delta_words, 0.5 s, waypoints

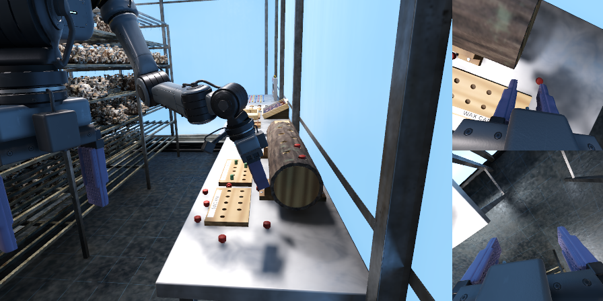R -193 149 292, 0 100 0, -50 0 -87, 94. L 74 270 667, 33 94 2, 9 -1 -100, 34. Base. Camera 381, -1 28 96, 100 4 0

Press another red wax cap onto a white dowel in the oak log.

R right 0 L right 15 down 65 near 34 tipaway 1 ccw 3
